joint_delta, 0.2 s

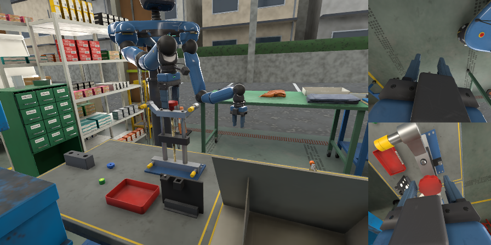R joints -10 72 34 0 -106 148, 742 -99 1052, 0 -1 -100, -67 74 0, 66. L joints 25 12 98 0 -108 -88, 471 397 801, 3 2 -100, -89 -46 -3, 44. Torso joints 633. Base. Camera 1529 -276 1231, -91 27 -31, 29 95 -4

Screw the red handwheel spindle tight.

R498498505505496323498 B500500500
